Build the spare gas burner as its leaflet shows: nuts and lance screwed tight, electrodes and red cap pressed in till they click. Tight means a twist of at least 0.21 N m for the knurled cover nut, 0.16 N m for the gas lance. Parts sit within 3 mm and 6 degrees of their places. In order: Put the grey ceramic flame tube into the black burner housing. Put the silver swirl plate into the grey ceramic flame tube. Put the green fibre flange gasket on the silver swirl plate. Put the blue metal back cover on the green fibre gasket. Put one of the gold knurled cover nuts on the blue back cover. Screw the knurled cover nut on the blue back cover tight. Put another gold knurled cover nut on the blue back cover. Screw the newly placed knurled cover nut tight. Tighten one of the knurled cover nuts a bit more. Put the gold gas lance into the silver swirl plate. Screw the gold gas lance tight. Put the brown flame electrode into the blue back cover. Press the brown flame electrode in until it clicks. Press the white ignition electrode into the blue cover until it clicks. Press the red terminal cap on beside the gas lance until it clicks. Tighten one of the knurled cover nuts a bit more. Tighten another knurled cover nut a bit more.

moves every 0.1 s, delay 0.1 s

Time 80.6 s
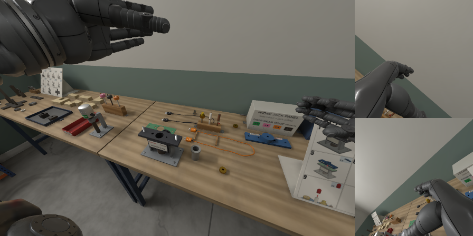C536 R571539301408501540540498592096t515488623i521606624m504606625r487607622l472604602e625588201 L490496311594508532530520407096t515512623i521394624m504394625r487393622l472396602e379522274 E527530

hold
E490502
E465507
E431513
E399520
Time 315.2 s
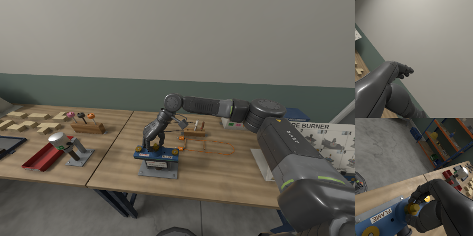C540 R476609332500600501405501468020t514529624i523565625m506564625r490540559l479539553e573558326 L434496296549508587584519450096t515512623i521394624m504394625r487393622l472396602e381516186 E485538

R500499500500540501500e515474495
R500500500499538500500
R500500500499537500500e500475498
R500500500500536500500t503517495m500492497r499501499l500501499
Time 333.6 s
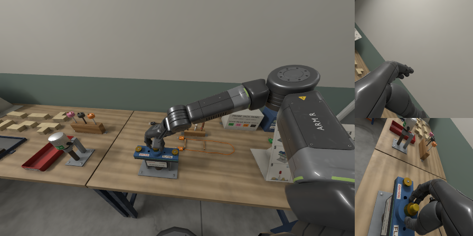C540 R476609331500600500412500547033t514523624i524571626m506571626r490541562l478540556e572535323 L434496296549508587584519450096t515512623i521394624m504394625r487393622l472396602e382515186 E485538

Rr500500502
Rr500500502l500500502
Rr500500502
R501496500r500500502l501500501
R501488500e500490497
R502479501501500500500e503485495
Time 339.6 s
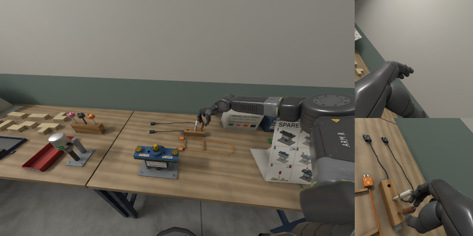C540 R541624390500600500443500582022t515528624i524566625m506565625r490540566l479539560e600549313 L434496296549508587584519450096t515512623i521394624m504394625r487393622l472396602e381515185 E485538

Rt500503500i500496500m500495500
R500499500t500503500m500495500
Rt500504500i500496500m500495499
Rt500504500i500496500m500495499
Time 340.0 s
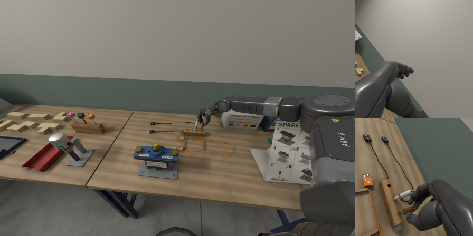C540 R541624390500600500443500582012t515533624i524561625m506558626r490540566l479539560e600549313 L434496296549508587584519450096t515512623i521394624m504394625r487393622l472396602e381515185 E485538

Rt500504500i500496500m500495500
Rt500499500i500496500m500501500
Ri500498500m500501500
Rt501509497i499498499m500496498r500500499l500500499
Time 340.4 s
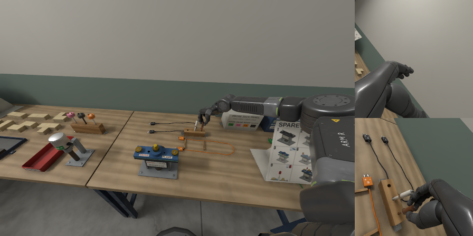C540 R541624390500600500443500582008t515534625i524558625m506556626r490540566l479539560e600549313 L434496296549508587584519450096t515512623i521394624m504394625r487393622l472396602e381515185 E485538

Rt502517495i499496498m499492497r500500497l501500497
Rt501513496i499497498m499494497
Rt501513496i499494498m499494497r500500497
Ri498492497r500500497l501500497
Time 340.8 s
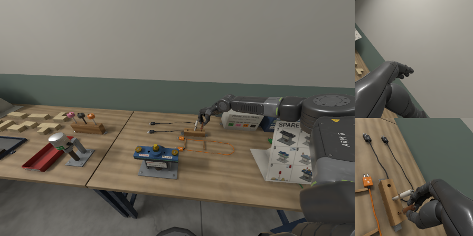C540 R541624390500600500443500582005t515537624i524559625m506554625r490540564l479539557e600549313 L434496296549508587584519450096t515512623i521394624m504394625r487393622l472396602e381515185 E485538

hold
Rr500500497
Rr500500497l500500498
hold
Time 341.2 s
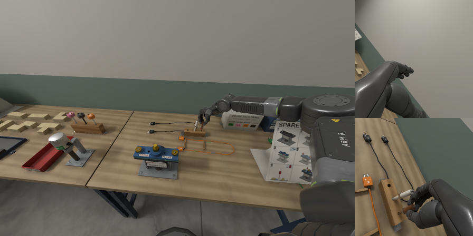C540 R541624390500600500443500582004t515537624i524559625m505553624r490540561l480539554e600549313 L434496296549508587584519450096t515512623i521394624m504394625r487393622l472396602e381515185 E485538

Rr500501497l500501498
R499499500
hold
hold
Rt500512496r499501499l500501499
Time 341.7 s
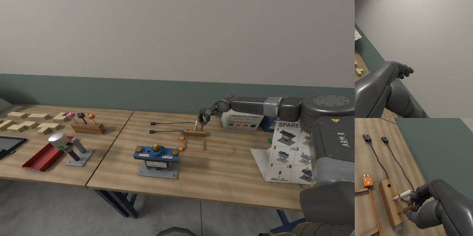C540 R541624390500600500443500582004t515537624i524559625m505553624r491541557l479540552e600549313 L434496296549508587584519450096t515512623i521394624m504394625r487393622l472396602e381515185 E485538

hold
hold
R500491500t500511496r500501499l500501499
R500482500e501491498
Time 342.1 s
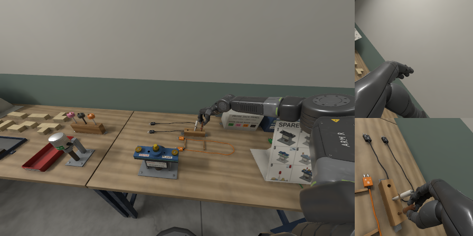C540 R541624390500600500443500582003t515538624i524559625m505553624r490541557l479541551e600549313 L434496296549508587584519450096t515512623i521394624m504394625r487393622l472396602e381515185 E485538

R499472500e502485496
R498467499e502485496
R496463496499501500500r500501500e503486495
R491462493m501497498
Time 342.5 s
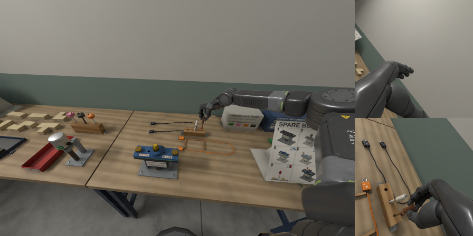C540 R540612390500600500443500582003t515538624i524559625m505553624r490542556l478542551e601542311 L434496296549508587584520450096t515512623i521394624m504394625r487393622l472396602e381515185 E485538

R483465487500502499500
R475467482500503499500
R468472476499505500500
R463477472499505500500t500513496i498490497m499495499e490478500
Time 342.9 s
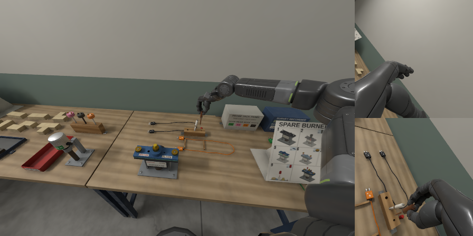C540 R534599385500600500445500584004t515538624i524559625m506554624r490543556l478542551e601537310 L434496296549508587584519450096t515512623i521394624m504394625r487393622l472396602e381515185 E485538

R460482469500505500500t501515495m499494498e486478502
R457484467500506500500t501517494i498488496m499493497e482478504
R458486467499506500500e478481506
R457485468499506500500t501517493i497487495m500493496e474479506
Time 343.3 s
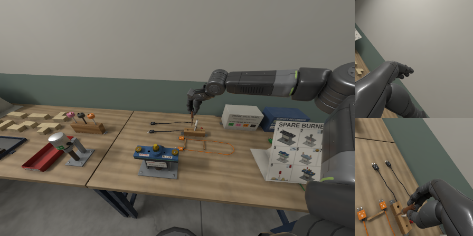C540 R518591372500600500452500588003t515538624i524559625m506553625r490543556l478542551e596528310 L434496296549508587584519450096t515512623i521394624m504394625r487393622l472396602e381515185 E485538

R457486468499506500500m500493497e470478506
R458486468499506500500e467478505
R458486467499505500500e465479504
R457485466499505500500e461479503
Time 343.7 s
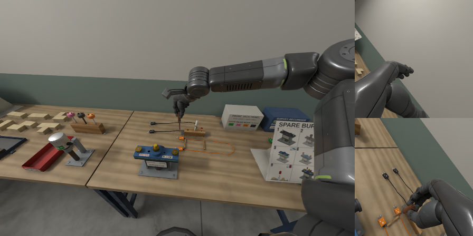C540 R498585357501600499461501592002t514538624i524558625m506552625r490543556l478542551e580517313 L434496296549508587584519450096t515512623i521394624m504394625r487393622l472396602e381515185 E485538

R458485467499506500500e459479501
R458487468499506500500e457481499
R459491468499506500500e455484498
R460498469500505500500e454488497
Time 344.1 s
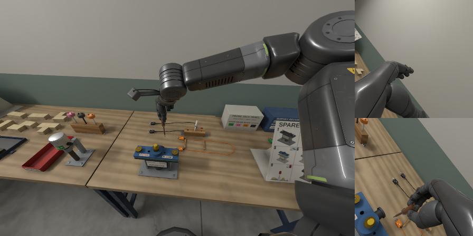C540 R480579343501600498468502595002t514538624i524558625m506552625r490543556l478542551e562509313 L434496296549508587584519450096t515512623i521394624m504394625r487393622l472396602e382515185 E485538

R466511474500504500500e458495499
R475523481499504500500
R486525490t502514495i498488495m500496498
R496520497t502511497i498489496m500497499
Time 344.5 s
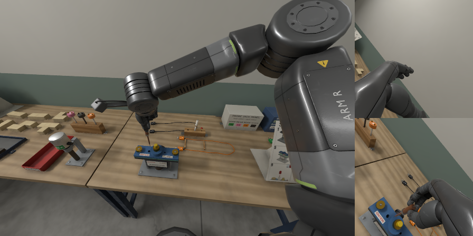C539 R468583333501600497474503597002t514538624i524558625m506552625r490543556l478542551e549508313 L434496296549508587585519450096t515512623i521394624m504394625r487393622l472396602e382515186 E485538

R501511500
Ri498490496
hold
hold
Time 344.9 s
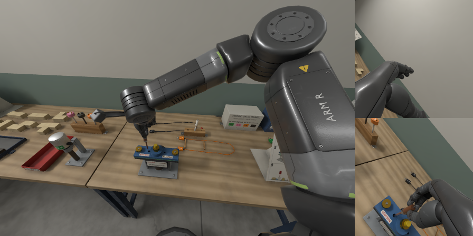C540 R466589332501600497475503597003t514537624i524558625m506552625r490543556l478542551e546510314 L434496296549508587584519450096t515512623i521394624m504394625r487393622l472396602e382515185 E485538

hold
hold
R502500501
R503500501
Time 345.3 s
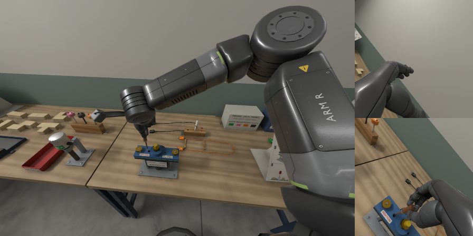C540 R466589332501600497475503597003t514537624i525558625m506552625r490543556l478542551e547510314 L434496296549508587584519450096t515512623i521394624m504394625r487393622l472396602e382515185 E485538

hold
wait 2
R501500501
R502501501500500502500
R504502502500500503500
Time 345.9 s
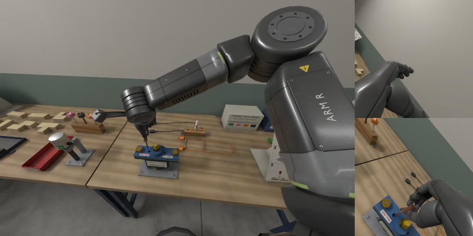C540 R467589332501600497475503597003t514537624i525558625m506552625r490543556l478542551e547511314 L434496296549508587584519450096t515512623i521394624m504394625r487393622l472396602e382515186 E485538

R505503502499500503500
R503504501499500502500
R502504500
R501505500
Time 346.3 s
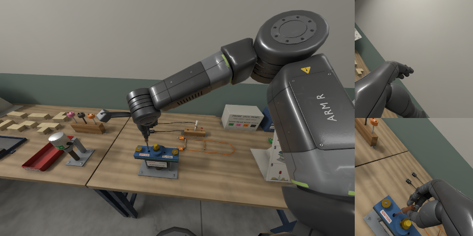C540 R468591333497600496475503597003t514537624i525558625m506552625r490543556l478542551e549512315 L434496296549508587584519450096t515512623i521394624m504394625r487393622l472396602e382515185 E485538

R501505500
R501505501t503513495i497490496
R501504501
R501504501
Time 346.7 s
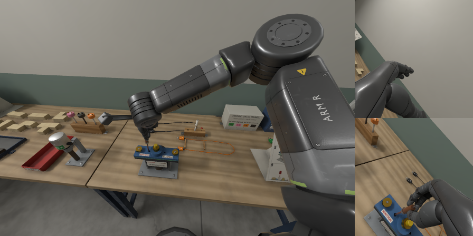C540 R468593332497600496474503597003t514537624i524558625m506552625r490543556l478542551e549513316 L434496296549508587584519450096t515512623i521394624m504394625r487393622l472396602e382515186 E485538

R501505500
R501505500
R501505500e497500500
R501505501e497500500
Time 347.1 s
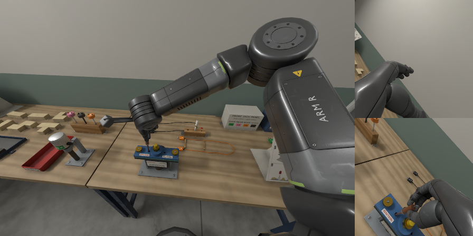C540 R468595332497600496475503597003t515537624i524558625m506552625r490543556l478542551e548514317 L434496296549508587584519450096t515512623i521394624m504394625r487393622l472396602e382515185 E485538

R501505501
R501505500
R501505500
R501504500
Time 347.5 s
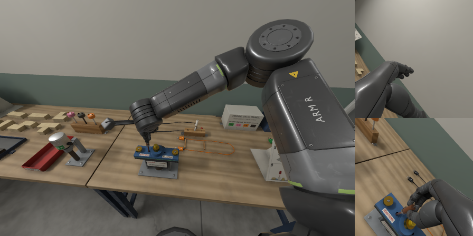C540 R468598333497600496475503597003t515537624i524558625m506552625r490543556l478542551e547515317 L434496296549508587584519450096t515512623i521394624m504394625r487393622l472396602e382515186 E485538

R501503500e499506503
R501502501e502507504
hold
Rt502512496m501498499
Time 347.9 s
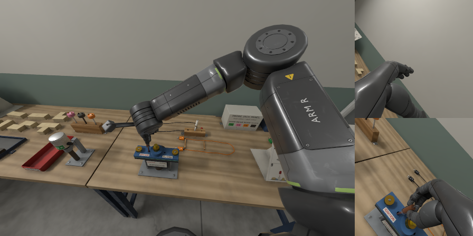C540 R468599333497600496474503597003t515537624i524558625m506552625r490543556l478542551e548517318 L434496296549508587584519450096t515512623i521394624m504394625r487393622l472396602e382515186 E485538

R501499500
hold
hold
R501505500t501515495i497488495m500497498
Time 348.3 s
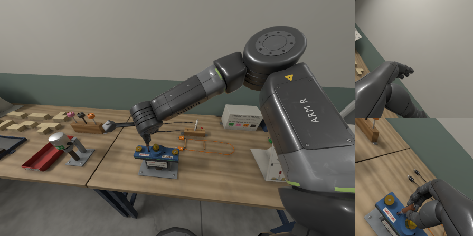C540 R468599333497600496475503597003t515537624i524558625m506552625r490543556l478542551e548517318 L434496296549508587584519450096t515512623i521394624m504394625r487393622l472396602e382515185 E485538

R501510500t502517494i497486495m499496498
R501515500t502518494
R501516501e498514507
R501515501m500495498e500518509
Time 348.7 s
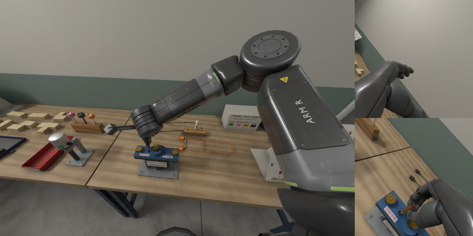C540 R468603332497600496475503597002t515538624i524558625m506552625r490543556l478542551e547519319 L434496296549508587584519450096t515512623i521394624m504394625r487393622l472396602e382515185 E485538

R501512501e501517508
R501508500
R501506500
R501506500t502519492i497485493
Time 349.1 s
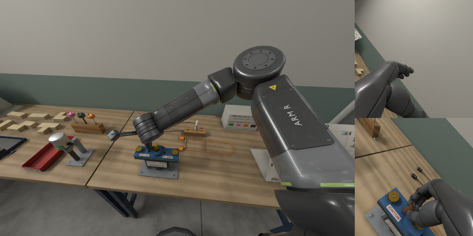C540 R468608333497600497475503597002t515538624i524558625m506551625r490543556l478542551e546526322 L434496296549508587584519450096t515512623i521394624m504394625r487393622l472396602e382515186 E485538

R501508500t502522491i497484493m500494497
R502510501t503525489i497483492m500494496
R502511501499500500500t503527488
Ri497487495m499491494
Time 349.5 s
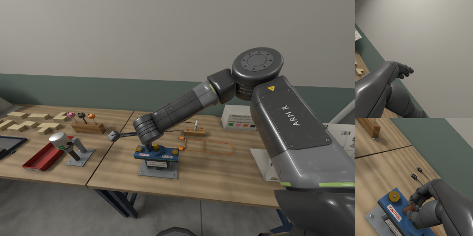C539 R467609333496600497475502597002t515537624i524557625m506550624r490543556l478542551e546526323 L434496296549508587584519450096t515512623i521394624m504394625r487393622l472396602e381515186 E485538

hold
hold
hold
R502505502t503520492i498489496m500495498
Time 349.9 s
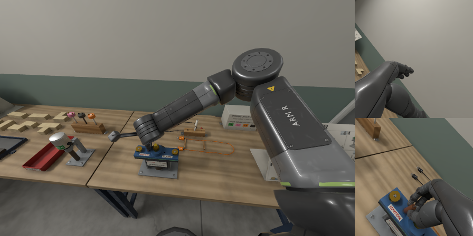C539 R467609333496600497474502597000t514539624i523558625m505548622r490543556l478542551e546527324 L433496296549508587584519450096t515512623i521394624m504394625r487393622l472396602e381515187 E485538

R502502501499499499500t501507498i500496499m500499499
R502501501t500499500i500500499m500501500
Rt500498500i500501500m500502500
Rt500498500i499501500m500503500
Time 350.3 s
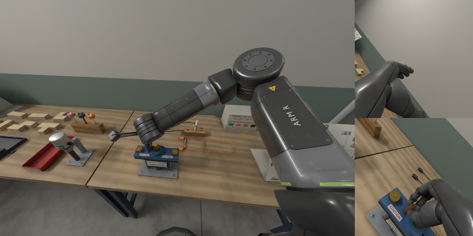C539 R467609332496600496474503596001t514538624i524560625m505548622r490543556l478542551e547526323 L434496296549508587584519450096t515512623i521394624m504394625r487393622l472396602e382515186 E485538

Rt500498500i499502500m500503500
Rt500494500i499505500m500510502r500499501l500499501
Ri500505499m500514503r500498504l501497503
Ri500504500m501514504r500499504l500499504
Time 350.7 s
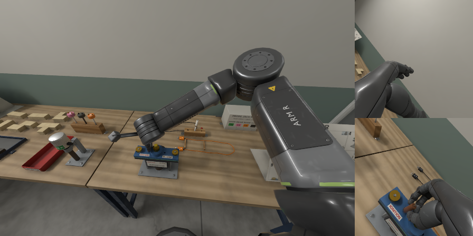C539 R468609332497600496474503596011t514533624i523564625m505554622r490542557l478541551e547526323 L434496296549508587584519450096t515512623i521394624m504394625r487393622l472396602e382515186 E485538

Rt501498500i501500500m502507502r500499507l500499503
Ri501498500l500500505
Ri500497500r500499505
Rr500500502l501500504
